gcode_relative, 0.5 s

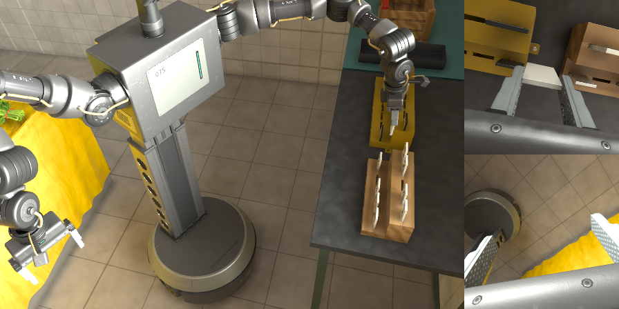R 319 -567 346, 0 0 -100, 0 -100 0, 110. L 609 500 183, 16 8 -98, 45 -89 0, 41. Base. Camera 965 -564 1154, -51 45 -74, 72 69 -8

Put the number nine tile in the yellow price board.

T2 G91 G1 X-24.6 Y117.6 Z6.0 A0.0 B0.0 C0.0 S30.9
